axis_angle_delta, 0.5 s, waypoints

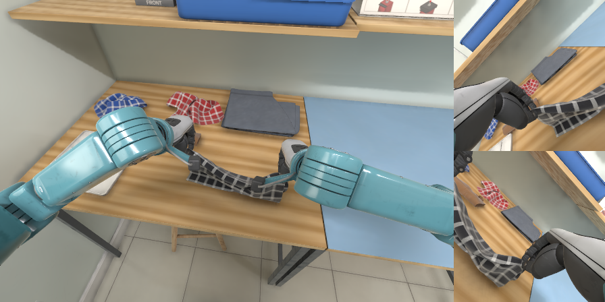R 456 -81 931, 14 -1 -99, 99 0 14, 0, tips 15 45 122, 21 55 125, 5 55 124. L 472 159 955, 17 0 -99, -99 1 -17, 0, tips 16 -42 122, 21 -57 124, 4 -56 124. Base. Head 9 49. Camera 156 12 1332, 65 10 -75, 15 -99 0

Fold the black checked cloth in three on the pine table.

right position: 2.3 0.0 5.0; rotation: 0.05 -1.00 0.02 3.5; thumb: 0.2 1.3 -0.5; index: -0.1 -1.2 -0.5; middle: 0.0 -0.4 -0.1
left position: 1.2 0.0 4.2; rotation: -0.05 -0.99 0.13 3.2; gripper: 0.0; thumb: 0.1 -1.2 -0.5; index: -0.1 0.9 -0.4; middle: 0.0 0.4 -0.2
base: 0.0 0.0 0.0
